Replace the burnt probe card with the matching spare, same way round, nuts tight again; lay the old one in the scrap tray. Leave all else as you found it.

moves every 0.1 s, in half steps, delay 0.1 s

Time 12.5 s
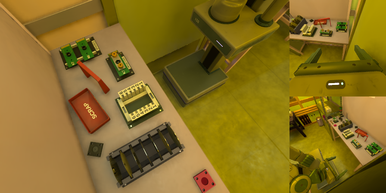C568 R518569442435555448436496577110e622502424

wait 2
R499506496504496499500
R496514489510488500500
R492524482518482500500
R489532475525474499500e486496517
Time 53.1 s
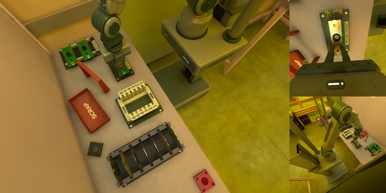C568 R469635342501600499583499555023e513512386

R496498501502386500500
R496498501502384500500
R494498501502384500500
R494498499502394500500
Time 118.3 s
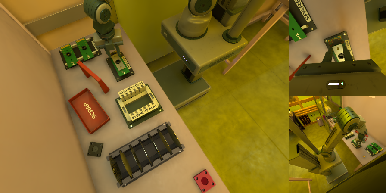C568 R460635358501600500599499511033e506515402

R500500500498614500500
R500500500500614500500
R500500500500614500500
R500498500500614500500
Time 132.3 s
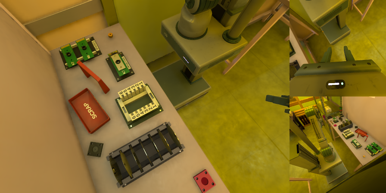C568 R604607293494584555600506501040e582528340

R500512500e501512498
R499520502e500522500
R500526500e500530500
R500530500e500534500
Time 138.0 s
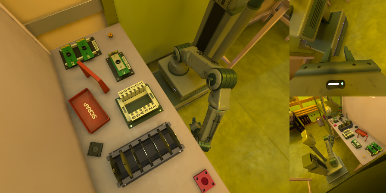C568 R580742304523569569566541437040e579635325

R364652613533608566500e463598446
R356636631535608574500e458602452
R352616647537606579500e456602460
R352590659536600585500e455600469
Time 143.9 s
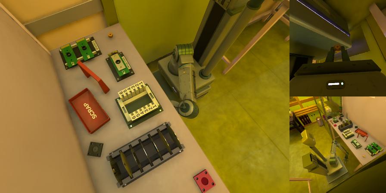C568 R505781388515580559403500525022e556690308

R520512454493482501500
R526514444490478501500
R534514434487472500500
R540512422485464499500
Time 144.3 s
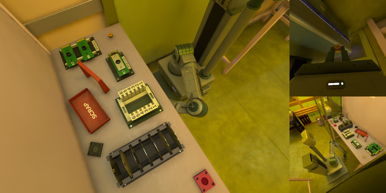C568 R510784378506583555401500511022e567686308

R549508410481456497500e583432520
R556502401480448496500e576416528
R562496399479442493500e566410534
R564490403480440491500e551406537
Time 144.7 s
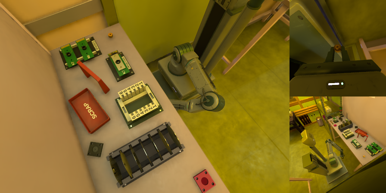C568 R521785358492590543403502477022e584672312

R564484407479438489500e532404538
R565478410481434485500e509402537
R567472414482432483500e487400536
R569466415485430481500e469398536
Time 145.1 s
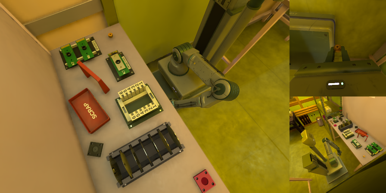C568 R535781339484596524424504435022e591653320

R576456414486424476500e456400540
R584446409487414473500e456404544
R589436412491410470500e467418548
R589430421497412469500e481434547
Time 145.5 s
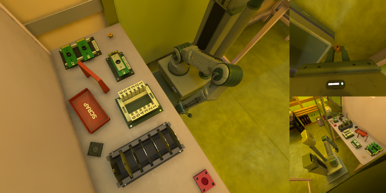C568 R551771321493599507474505404022e584632329

R588424430501414469500e489448542
R587416436507414470500e487456536
R586408442514414471500e486466531
R581404451516418475500e486476522
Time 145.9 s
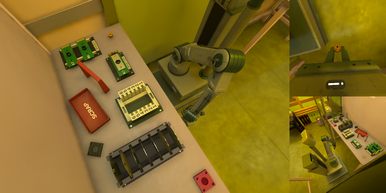C568 R571755306511599511537506407022e581620338

R573402458519426478500e486484513
R565404465518434483500e490490506
R558408472518442487500e493496501
R555410478517448489500e496500498
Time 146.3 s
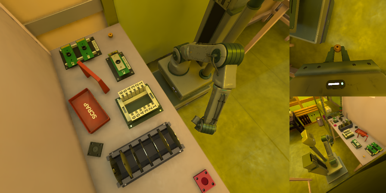C568 R586734297515594530580507440022e579616342

R548414483518452492500e500506496
R543420487517458493500e504508493
R540426490515462494500e507508492
R536430492514466496500e508508493
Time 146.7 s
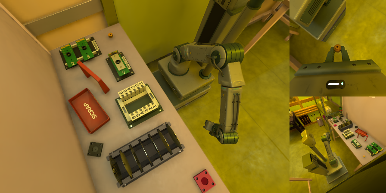C568 R596716294508589545596506471022e579616341

R530436496513470498500e508508493
R524444497510476499500e507508495
R521454500509480500500e507506495
R516462500506484501500e506506497
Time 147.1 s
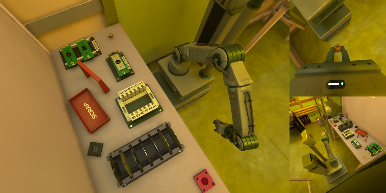C568 R602703293499585552600506492022e580617340

R512470499504486500500
R507480499503492499500
R504488500503496499500
hold
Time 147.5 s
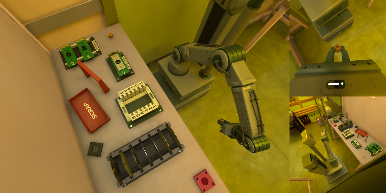C568 R604697292494584554600506501022e581618340

hold
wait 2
R499494502
R499488502e500486500
R500480500e501478498
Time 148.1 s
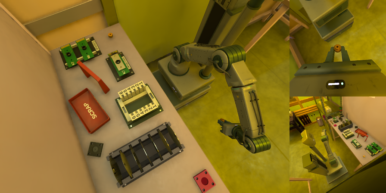C568 R604697293494583555600506502022e581618340

R500474500e501470498
R500466500e500466500
R500458500e500460500
R500452500e500456500
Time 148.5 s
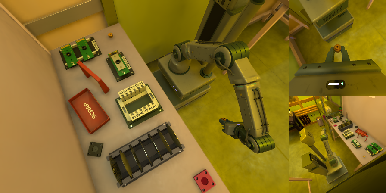C568 R604691293494583555600506501022e582612340

R500448500e499454502
R500448500e499454502
R500450500e499456502
R500456500e500458500
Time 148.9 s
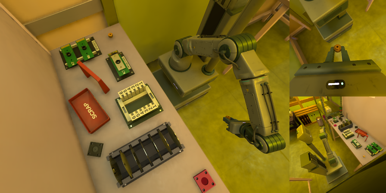C568 R604681293494583555600506502022e581603340

R500458500e500458500
R499458502e500458500
R499458502e500458500
R500458500e500458500
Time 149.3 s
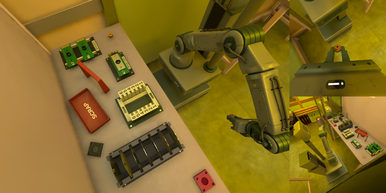C568 R604671293494583555600506502022e581594340

R500460500e501458498
R500456500e500458500
R500456500e500458500
R500458500e500458500
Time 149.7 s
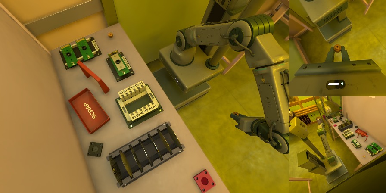C568 R604663293494583555600506502022e581585340

R500460500e500458500
R500456500e500458500
R500456500e500458500
R499458502e500458500
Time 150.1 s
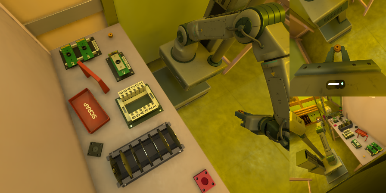C568 R604654293494583555600506502022e581576340

R499460502e500458500
R500460500e500458500
R500456500e500458500
R500456500e500458500
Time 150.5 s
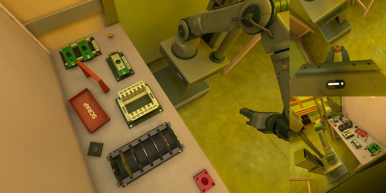C568 R604645293494583555600506501022e581567340

R500458500e500458500
R500458500e500458500
R500456500e500458500
R499458502e500458500
